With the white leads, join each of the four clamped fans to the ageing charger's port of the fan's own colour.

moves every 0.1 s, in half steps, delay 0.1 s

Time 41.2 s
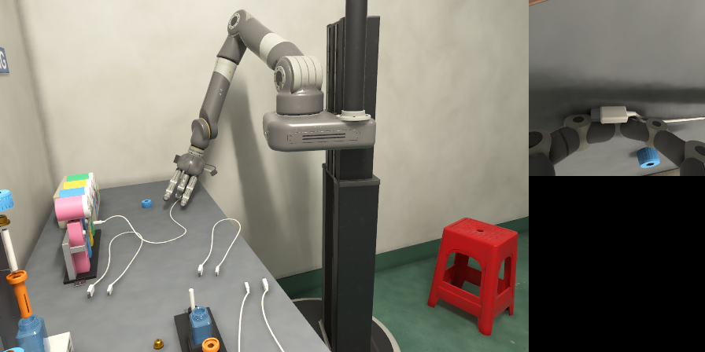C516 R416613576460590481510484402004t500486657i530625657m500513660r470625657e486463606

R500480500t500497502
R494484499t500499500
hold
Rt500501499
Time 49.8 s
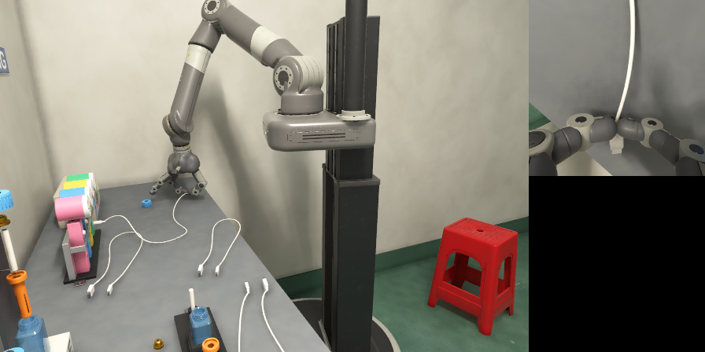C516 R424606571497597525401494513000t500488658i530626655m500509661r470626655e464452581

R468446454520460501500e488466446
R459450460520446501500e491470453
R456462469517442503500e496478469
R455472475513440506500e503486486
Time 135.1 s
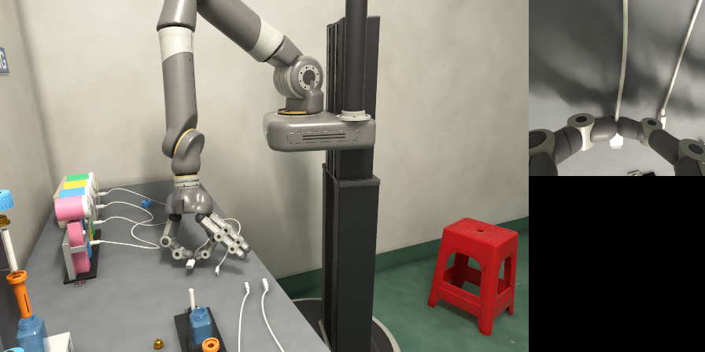C516 R454608448504597477599494488000t500488658i530626656m500509662r470626655e457447494

R487444528489508502500
R481434541487512502500
R477438549488516500500
R473442551488518500500
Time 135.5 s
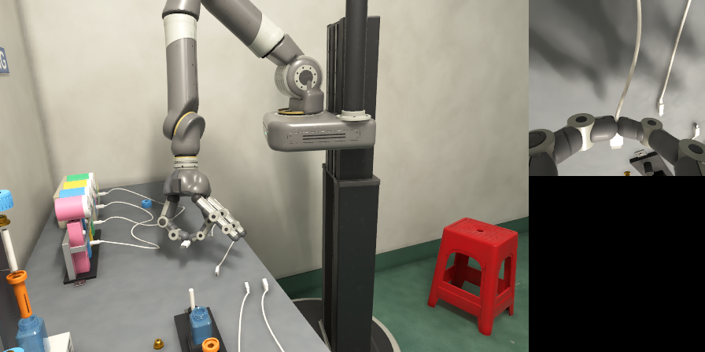C516 R450595455500595469598494480000t500488658i530626656m500509662r470626655e459437512

R470450553488518500500
R466458558489520502500
R462462563489520502500
R459466565489522502500
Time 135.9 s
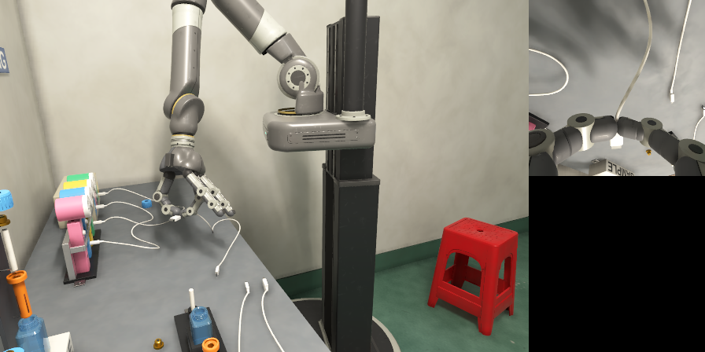C516 R442585468493592462594493466000t500488658i530626656m500509662r470626655e463432534

R456470572491524501500
R449474579492526503500
R442478586492530503500
R437484589494530502500
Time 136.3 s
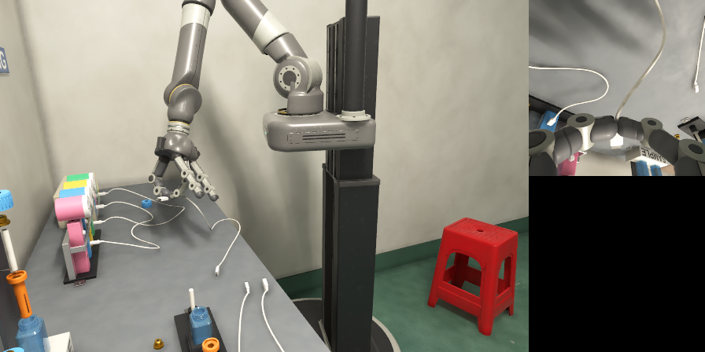C516 R430578485483590459585492448000t500488658i530626656m500509662r470626655e470431555

R435490590497530502500
R433496592498532501500
R432500590499532498500e514512543
R428506590501530497500
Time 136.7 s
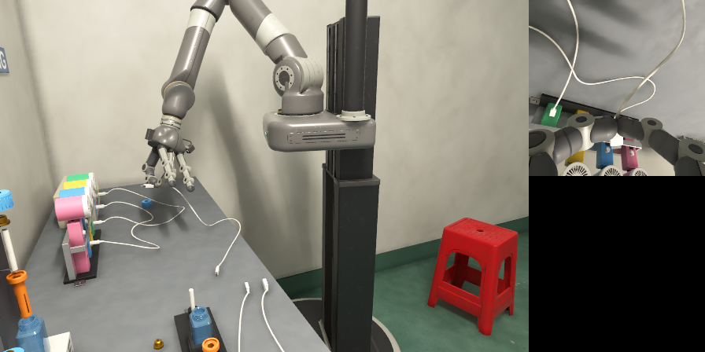C516 R415577505474589462570491429000t500488658i530626656m500509662r470626655e474434570

R425512590503528498500
R425520587502528496500
R425524583504528495500
R424530581505528492500
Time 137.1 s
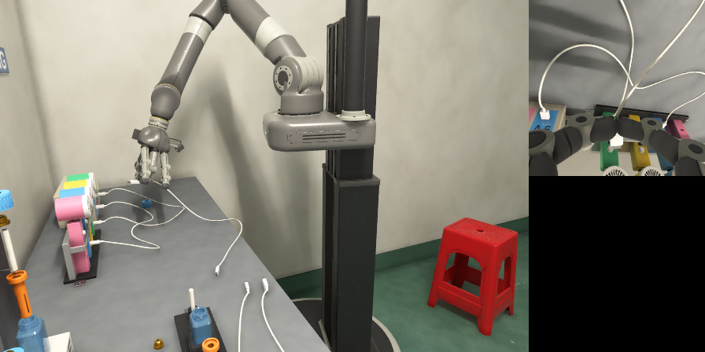C516 R398581525470590470553489416000t500488658i530626656m500509662r470626655e472440576

R421536576506526491500
R420544571507524488500
R420550564507520486500
R425556554507514486500
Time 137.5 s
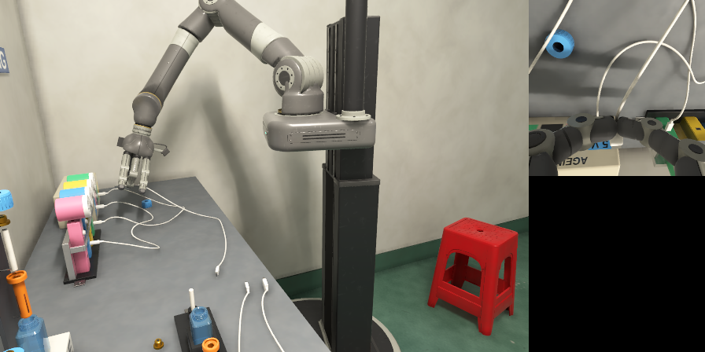C516 R381591541474594478536488407000t500488658i530626656m500509662r470626655e461452577

R434558541507508488500
R447550528505504490500
R462540515505502492500
R477524505504500495500
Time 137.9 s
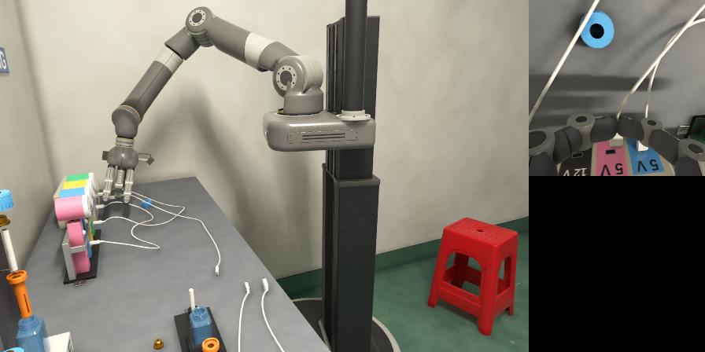C516 R369603548482597482531488406000t500488658i530626656m500509662r470626655e450466576

hold
R498500501
hold
hold
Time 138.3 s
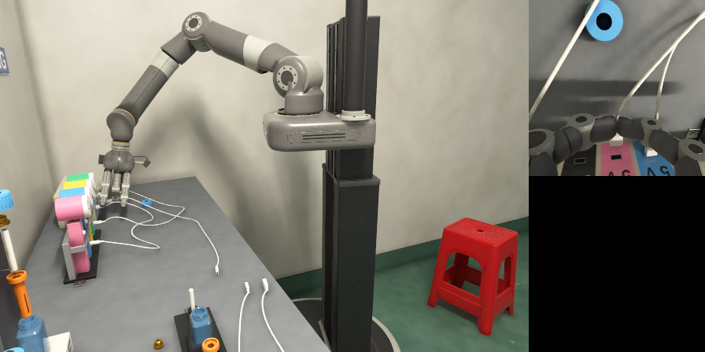C516 R368604548483597483531489406000t500488658i530626656m500509662r470626655e449468575

hold
hold
R499498498
hold
hold
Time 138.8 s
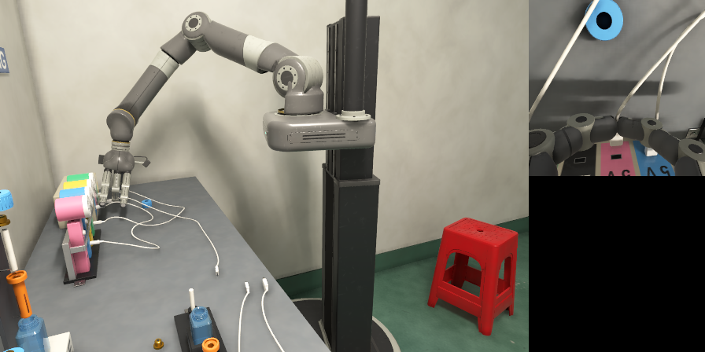C516 R367604548483597483531489406000t500488658i530626656m500509662r470626655e449468575

hold
R492500498500498500500
R483500497500496500500
R484500494500496500500
R487500494
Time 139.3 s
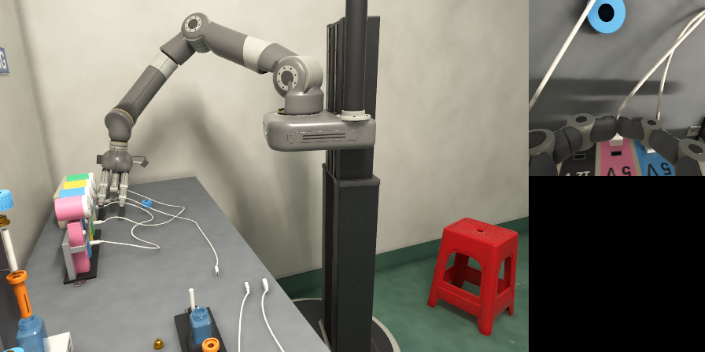C516 R365604548483597483533489406000t500488658i530626656m500509662r470626655e448470574

R491500497
R493502497
R494502499
R496500498
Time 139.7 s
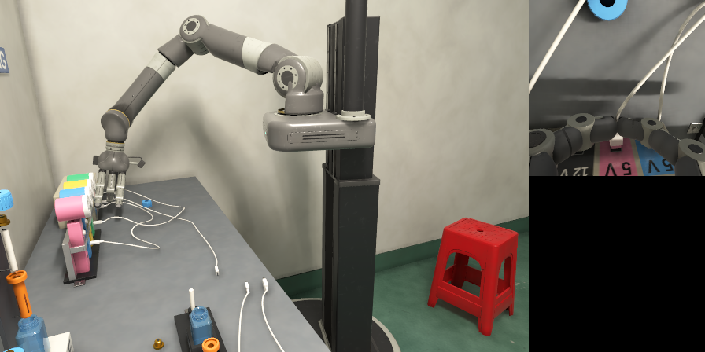C516 R363604547483597483533489406000t500488658i530626656m500509661r470626655e447471573

R496498498
R496498498
hold
hold
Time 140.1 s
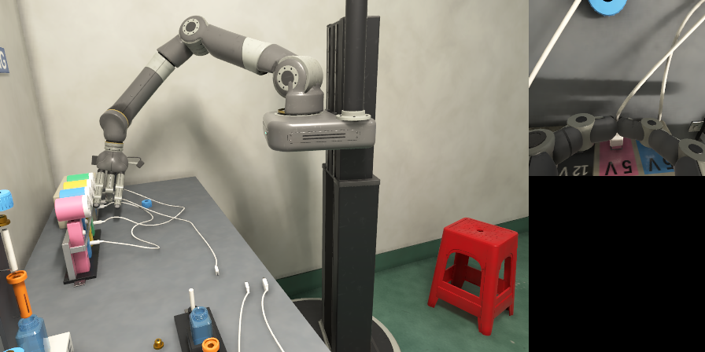C516 R363604546483597483533489406000t500488658i530626656m500509661r470626655e447471573

R496500498
R492498495
R488498493
R483496489
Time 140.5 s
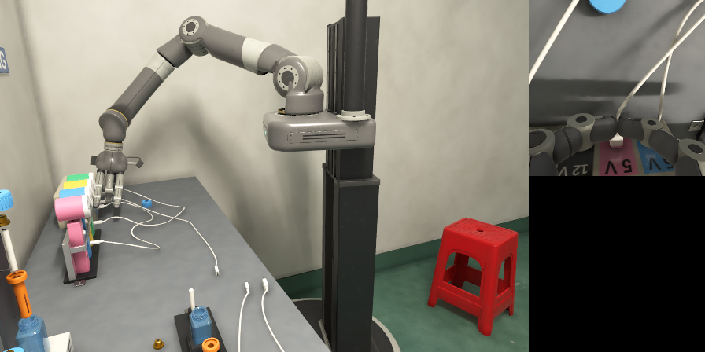C516 R362604546484597483533489406000t500488658i530626656m500509661r470626655e446471573

R481496489
R479494490
hold
hold
